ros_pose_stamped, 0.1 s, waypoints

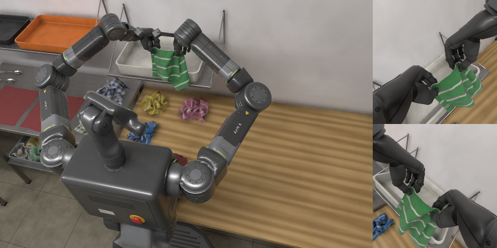R 546 -17 496, 4 23 -97, 96 27 10, 0, tips 17 45 122, 21 60 126, 5 58 125, -13 54 122, -28 56 109. L 548 80 495, 3 -23 -97, -95 30 -10, 0, tips 15 -46 121, 21 -59 125, 4 -57 124, -12 -55 122, -28 -56 109. Base. Camera -396 -380 1293, 59 23 -78, 25 -96 -10
right_pose: {position: {x: 0.5461, y: -0.0171, z: 0.4959}, orientation: {x: -0.596, y: -0.794, z: -0.104, w: 0.055}}
right_gripper: {position: 0.0000}
right_thumb: {thumb_x: 0.0174, thumb_y: 0.0448, thumb_z: 0.1220}
right_index: {index_x: 0.0205, index_y: 0.0599, index_z: 0.1255}
right_middle: {middle_x: 0.0045, middle_y: 0.0584, middle_z: 0.1246}
right_ring: {ring_x: -0.0125, ring_y: 0.0540, ring_z: 0.1218}
right_little: {little_x: -0.0277, little_y: 0.0558, little_z: 0.1094}
left_pose: {position: {x: 0.5477, y: 0.0798, z: 0.4954}, orientation: {x: 0.581, y: -0.806, z: 0.103, w: 0.057}}
left_gripper: {position: 0.0000}
left_thumb: {thumb_x: 0.0151, thumb_y: -0.0463, thumb_z: 0.1207}
left_index: {index_x: 0.0209, index_y: -0.0588, index_z: 0.1252}
left_middle: {middle_x: 0.0041, middle_y: -0.0570, middle_z: 0.1238}
left_ring: {ring_x: -0.0123, ring_y: -0.0546, ring_z: 0.1218}
left_little: {little_x: -0.0279, little_y: -0.0558, little_z: 0.1091}
base: {forward: 0.0000, left: 0.0000, turn_left: 0.000}

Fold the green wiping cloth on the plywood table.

right_pose: {position: {x: 0.5995, y: -0.0240, z: 0.4759}, orientation: {x: -0.612, y: -0.782, z: -0.108, w: 0.050}}
right_thumb: {thumb_x: 0.0175, thumb_y: 0.0577, thumb_z: 0.1166}
right_index: {index_x: 0.0204, index_y: 0.0479, index_z: 0.1215}
right_middle: {middle_x: 0.0047, middle_y: 0.0545, middle_z: 0.1228}
right_ring: {ring_x: -0.0125, ring_y: 0.0550, ring_z: 0.1211}
right_little: {little_x: -0.0276, little_y: 0.0558, little_z: 0.1094}
left_pose: {position: {x: 0.5986, y: 0.0826, z: 0.4754}, orientation: {x: 0.597, y: -0.794, z: 0.104, w: 0.050}}
left_gripper: {position: 0.0008}
left_thumb: {thumb_x: 0.0171, thumb_y: -0.0568, thumb_z: 0.1159}
left_index: {index_x: 0.0205, index_y: -0.0483, index_z: 0.1214}
left_middle: {middle_x: 0.0047, middle_y: -0.0548, middle_z: 0.1228}
left_ring: {ring_x: -0.0123, ring_y: -0.0551, ring_z: 0.1218}
base: {forward: -0.0005, left: -0.0007, turn_left: 0.000}
